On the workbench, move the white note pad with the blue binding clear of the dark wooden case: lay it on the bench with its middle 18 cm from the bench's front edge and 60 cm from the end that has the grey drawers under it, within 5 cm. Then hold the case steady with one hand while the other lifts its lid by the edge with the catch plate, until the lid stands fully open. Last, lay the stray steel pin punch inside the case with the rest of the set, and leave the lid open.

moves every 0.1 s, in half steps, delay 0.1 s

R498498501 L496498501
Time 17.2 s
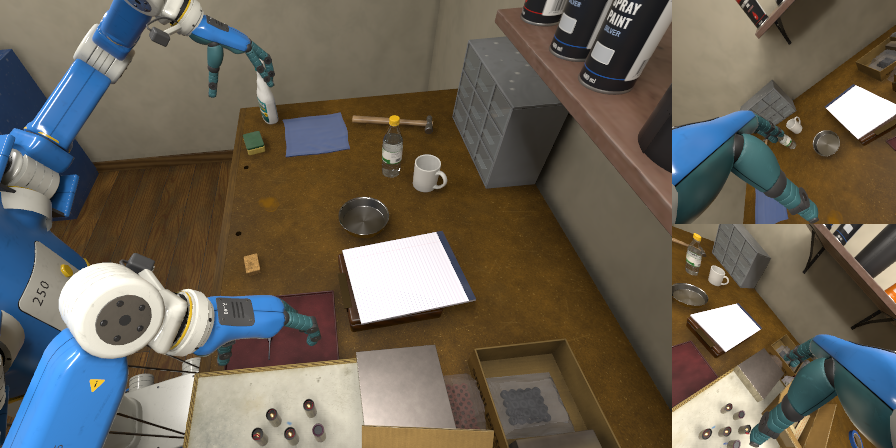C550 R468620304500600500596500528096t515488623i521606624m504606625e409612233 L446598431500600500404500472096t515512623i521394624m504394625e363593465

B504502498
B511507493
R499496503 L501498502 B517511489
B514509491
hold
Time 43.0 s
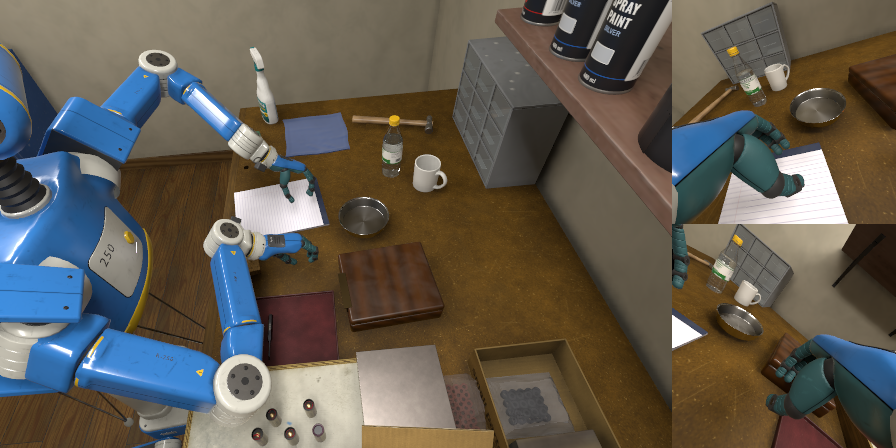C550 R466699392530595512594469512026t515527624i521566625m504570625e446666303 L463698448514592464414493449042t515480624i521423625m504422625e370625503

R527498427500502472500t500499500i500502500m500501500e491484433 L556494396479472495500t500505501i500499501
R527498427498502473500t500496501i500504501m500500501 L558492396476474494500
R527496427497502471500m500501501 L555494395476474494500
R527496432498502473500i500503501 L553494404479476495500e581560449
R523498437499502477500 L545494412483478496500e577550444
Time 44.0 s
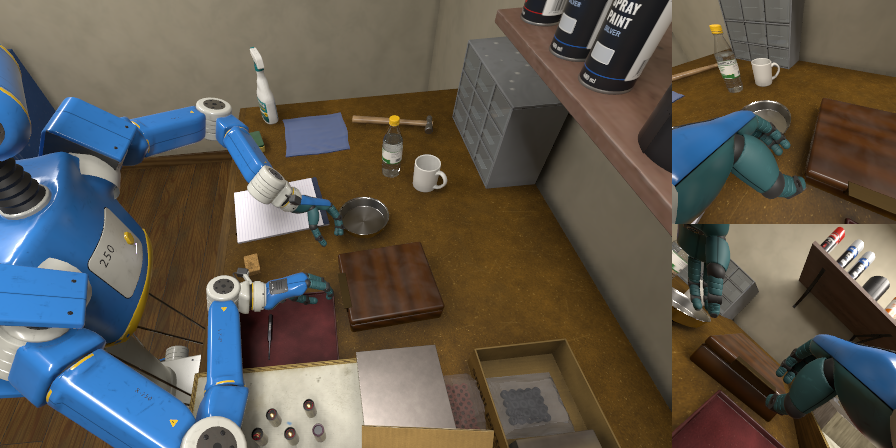C550 R478698366561579509578438511029t515525624i521569626m504569625e440659277 L485696410534578447435479427046t515484625i521423626m504423625e404651485

hold
hold
L497498499
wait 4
R498498501 L498498501
hold
hold
hold
R507504502 L501506497
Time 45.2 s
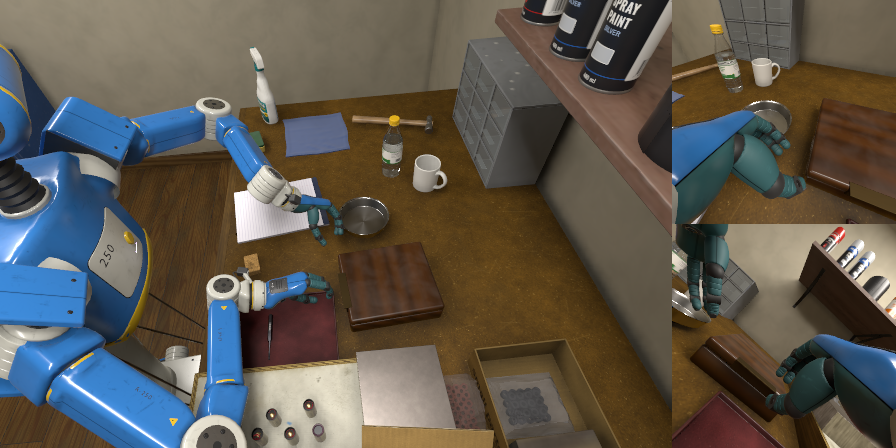C550 R478698366561579509578438511029t515525624i521569626m504569625e440660277 L485696410534578447435479427046t515484625i521423626m504423625e404651485

R519512503 L505520492
R535522508e506500510 L511538483
R547528510e508500514 L517552476
R551526510e508500514 L518556474
R548520507e505500513 L516552475
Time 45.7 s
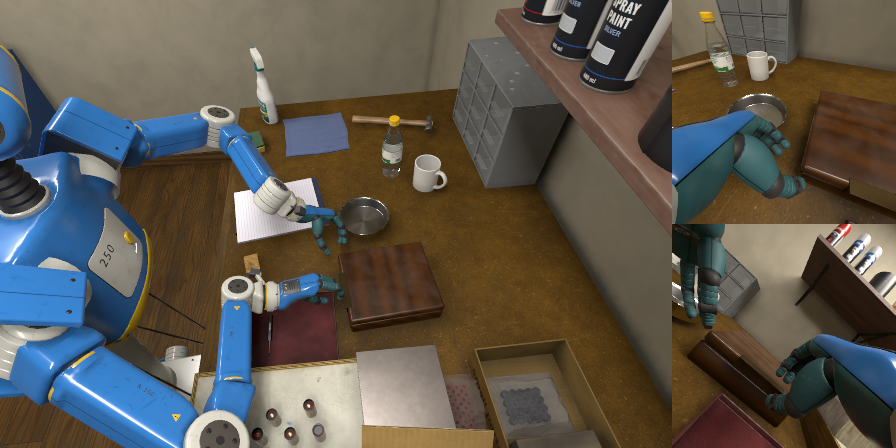C550 R484702368561579509578438511029t515525624i521569626m504569625e441660279 L487703407534578447435479427046t515484625i521423626m504423625e405656482

R539508506 L513538478
R527500504 L508528482
R519498503 L506516487
R510498503 L503506492
L500500496
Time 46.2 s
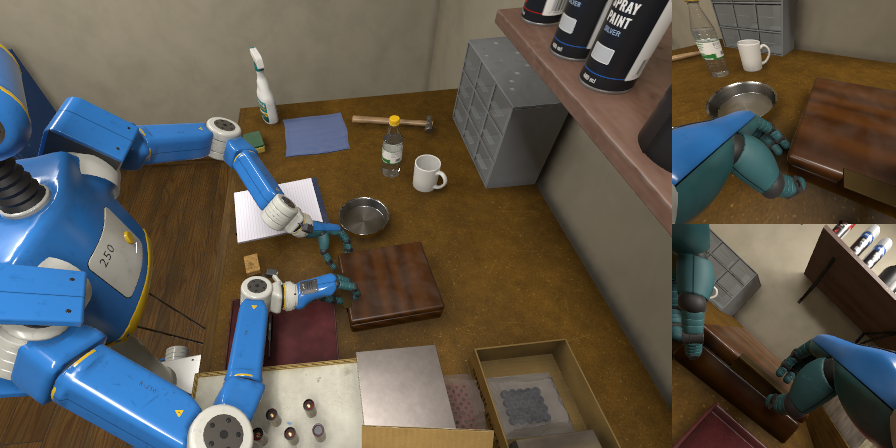C550 R494705369561579509578438511029t515525624i521569626m504569625e442660281 L491713402534578447435479427046t515484625i521423626m504423625e408662476

hold
Rt500501500
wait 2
Lt500487500i500514500m500511501
hold
Lt500487500i500515499m500512500
L497496497500500500500t500499499i500505498m500500499
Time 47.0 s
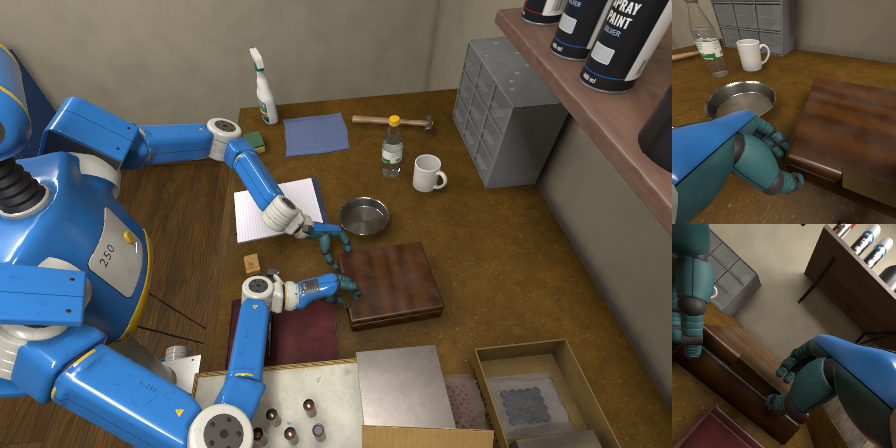C550 R494705369561579509578438511029t515524625i521569626m504569625e442660281 L491714402534578448435479427031t515476625i521430627m504430626e408663475

L499496496t501496499i500507498m500499499
Rt500501499 Lt502495498i500506498
Lt502493499i500507499m500502500
Rt500502499 Lt501494499
Li500508499
Rt500501500 Li500508498
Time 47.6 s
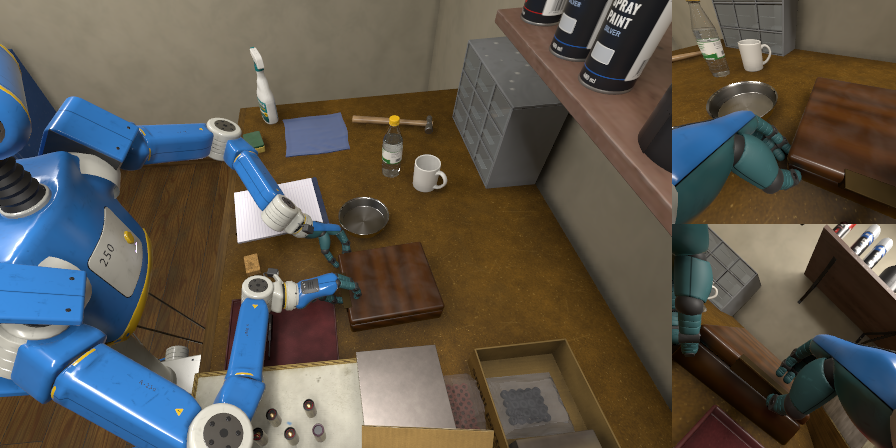C550 R494705369561579509578438511028t515525624i521569626m504569625e442660281 L491714403534578448435479427025t514473624i521433626m504434625e408663476

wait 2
R499492496
R500484496499500498500
R503466497t500500501
R506450498499498498500e510470494
R510432498e513458490 Lt502493499i500506499m500501500
R515420501501498497500e513454490
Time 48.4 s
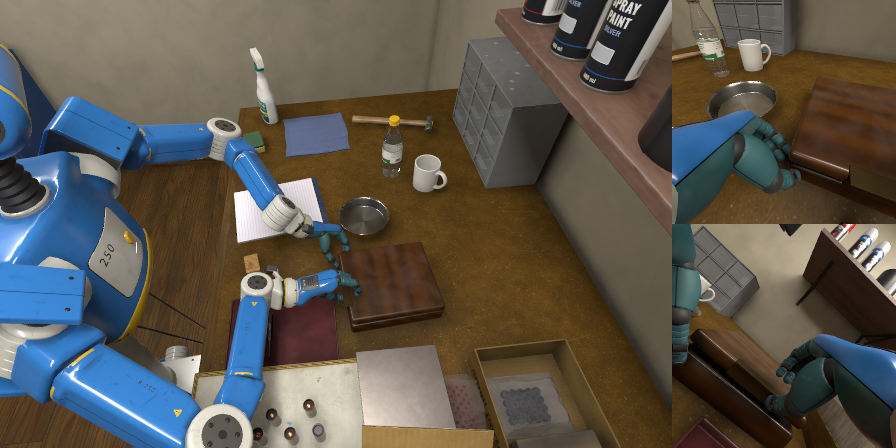C550 R495701369561578509578438512030t515524625i521569626m504569625e443657280 L491714403534578448435479427023t514473624i521435626m504434625e408663475

R522410502500498496500t501503499e514452492
R529408504500496496500e513450495 Li500506499m500502500
R536410505t501504499e513452499
R543414507501498497500e512450498
R550418506501498497500e512452504 L500498496
